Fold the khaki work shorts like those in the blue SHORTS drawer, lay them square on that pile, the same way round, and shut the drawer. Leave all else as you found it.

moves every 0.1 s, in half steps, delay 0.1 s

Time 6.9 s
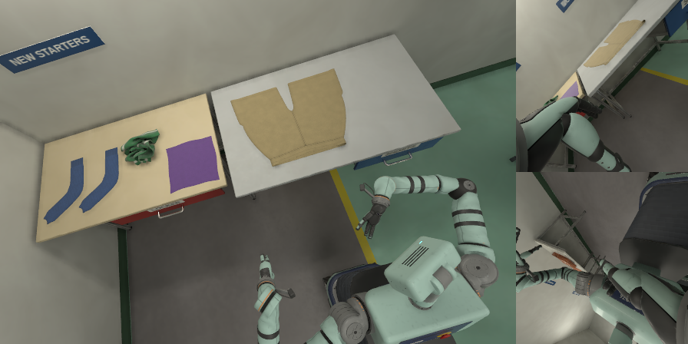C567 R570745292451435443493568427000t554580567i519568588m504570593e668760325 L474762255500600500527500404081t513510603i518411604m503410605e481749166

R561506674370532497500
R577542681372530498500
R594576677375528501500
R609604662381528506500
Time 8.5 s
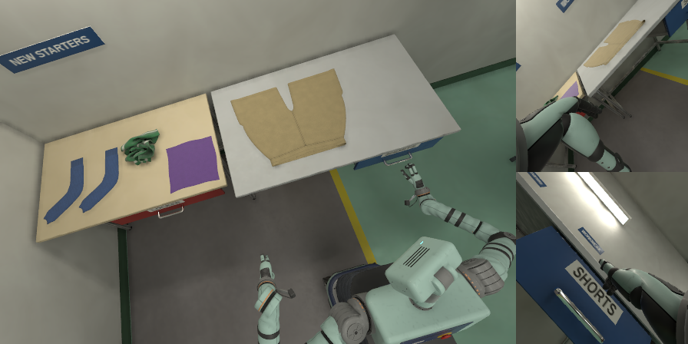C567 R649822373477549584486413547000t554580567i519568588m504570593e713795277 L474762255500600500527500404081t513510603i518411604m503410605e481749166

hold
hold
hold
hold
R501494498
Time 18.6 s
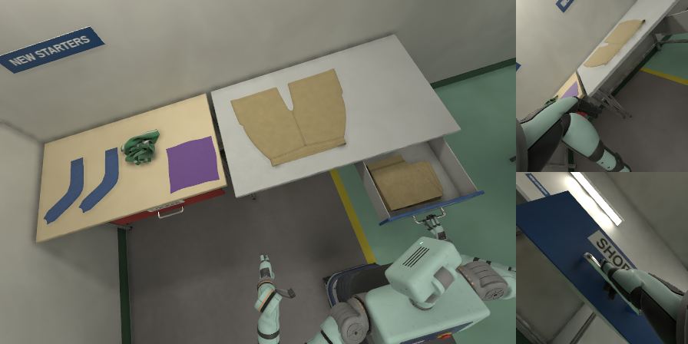C567 R666837313478550583487414549000t554581566i519561584m504558585e725784239 L474762255500600500527500404081t513510603i518411604m503410605e481749166

R506500487
R504500486
R505498485
R506498485
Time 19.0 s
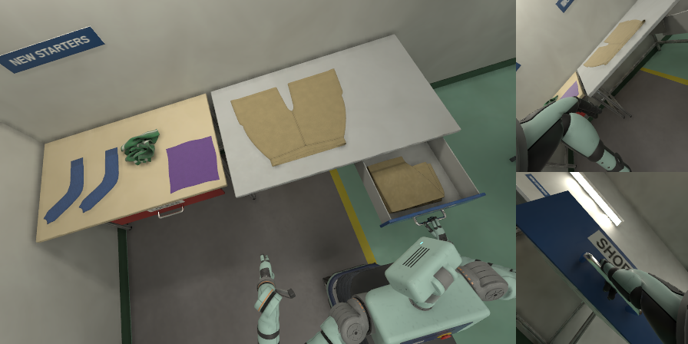C567 R666837310478550583487414549000t554581566i519561584m504558585e725784238 L474762255500600500527500404081t513510603i518411604m503410605e481749166

R506500487
R504500486
R505500485
R506498485
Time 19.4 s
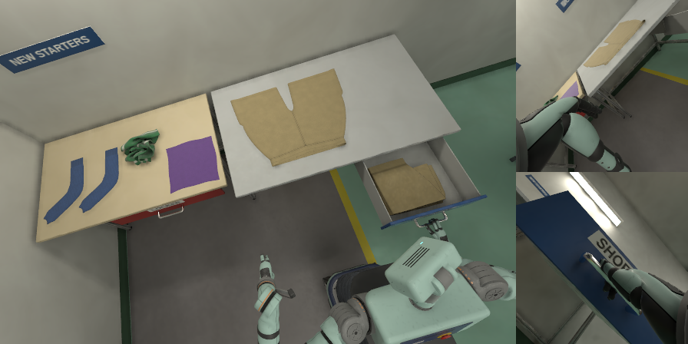C567 R667837308477550583487414549000t554581566i519561584m504558585e726783236 L474762255500600500527500404081t513510603i518411604m503410605e481749166

R506498487
R504500486
R504500486
R506498487
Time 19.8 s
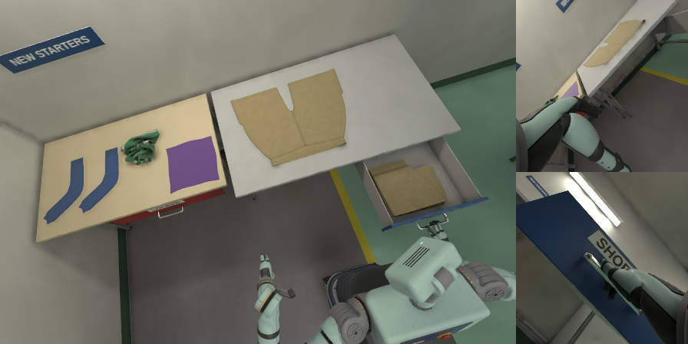C567 R667837306477550583487414549000t554581566i519561584m504558585e726782235 L474762255500600500527500404081t513510603i518411604m503410605e481749166

R506498487
R504500486
R505500485
R506498485
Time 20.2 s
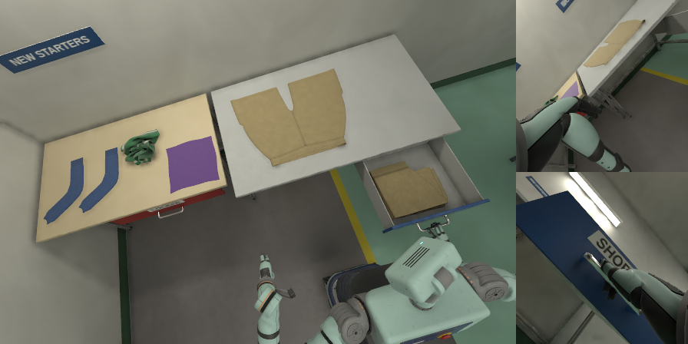C567 R668837303477550583487414549000t554581566i519561584m504558585e726781233 L474762255500600500527500404081t513510603i518411604m503410605e481749166

R506498487
R504500486
R504500486
R506498485
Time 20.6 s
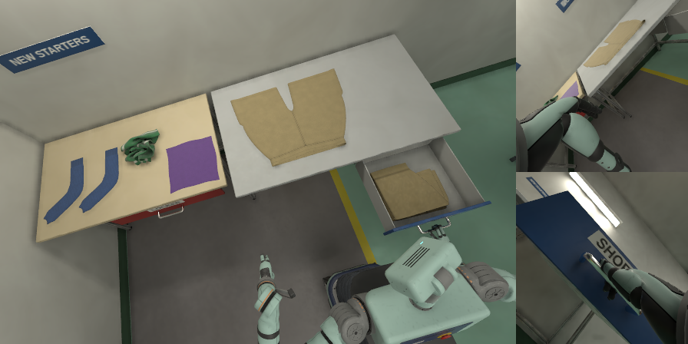C567 R669837301477550583487414549000t554581566i519561584m504558585e726780232 L474762255500600500527500404081t513510603i518411604m503410605e481749166

R506498485
R504500486
R504500486
R506500487
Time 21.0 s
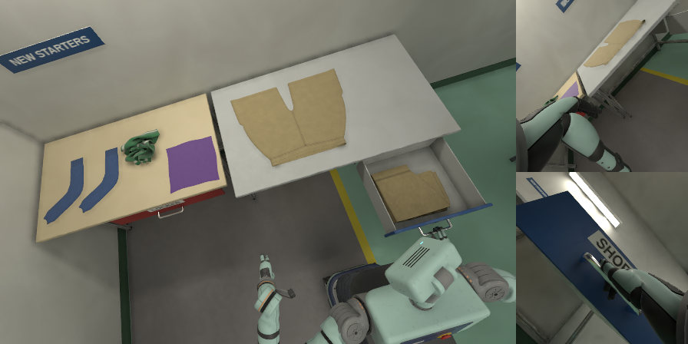C567 R669837299478550583487414549000t554581566i519562585m504558585e726780231 L474762255500600500527500404081t513510603i518411604m503410605e481749166

R501498498500500500500
hold
hold
hold
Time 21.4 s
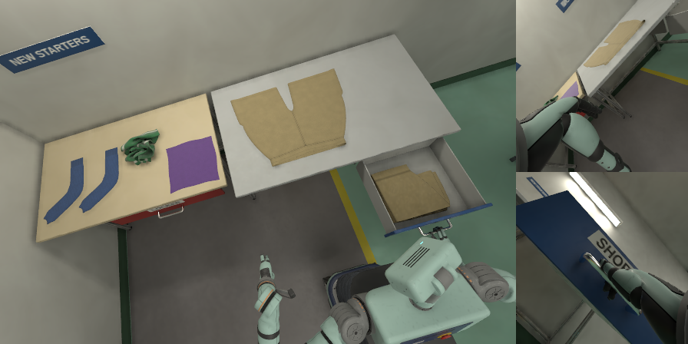C567 R669837299477551583487414550000t554581566i519562584m504558585e726779231 L474762255500600500527500404081t513510603i518411604m503410605e481749166

hold
hold
R503494499504500500500
R503488499i500499500m500501501
R501478498503502499500i500503502m500506505
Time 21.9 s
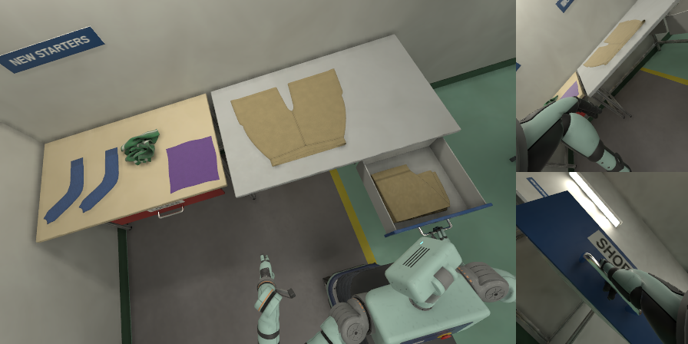C567 R669837299477550584487413548000t554581567i519561584m504558585e726779231 L474762255500600500527500404081t513510603i518411604m503410605e481749166

R501468498503502499500i500506503m500511507
R501462494i500507503m500511506
R501462492i500505501
R501468494i500502501
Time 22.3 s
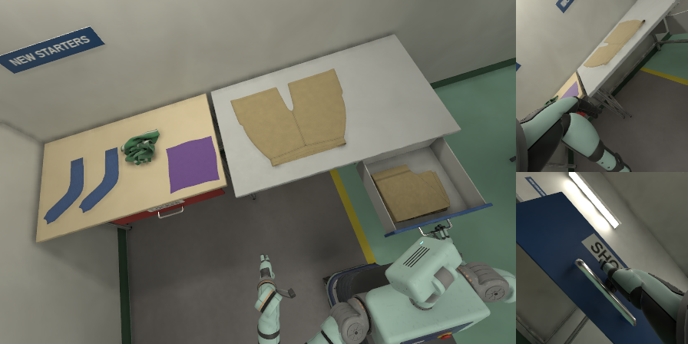C567 R669830298479550584487413548000t554580567i519567588m504569593e728774230 L474762255500600500527500404081t513510603i518411604m503410605e481749166

R502472490
R505476483
R507480479
R506484481
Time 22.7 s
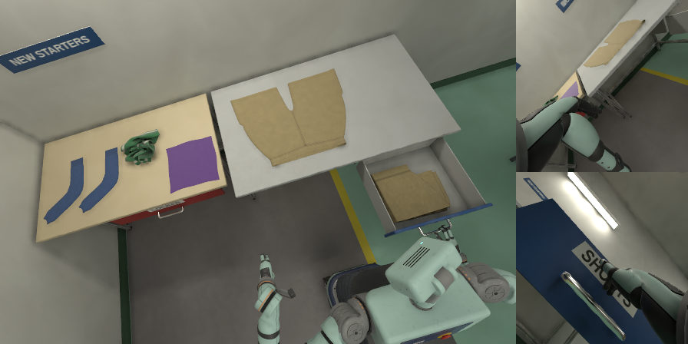C567 R670825296479550584487413548000t554580567i519568588m504571593e729769229 L474762255500600500527500404081t513510603i518411604m503410605e481749166

R505490485
R502496490
hold
R501498498
